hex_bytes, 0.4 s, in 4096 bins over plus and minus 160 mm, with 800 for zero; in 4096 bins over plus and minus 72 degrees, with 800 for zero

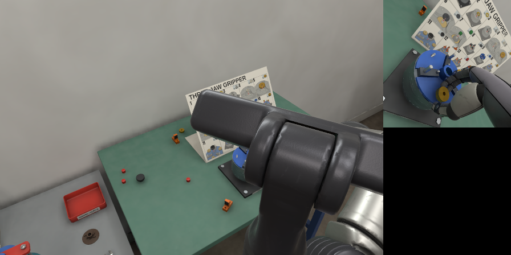R 211 756 688, 0 100 -1, -21 1 98, 29, tips 12 19 104, 20 60 105, 5 60 105, -8 34 55. Base. Camera 1721, -3 64 77, 100 5 0

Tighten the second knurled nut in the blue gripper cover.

80380A7FF7F97F75A2A5D800800800800800800800800800800800800800800800
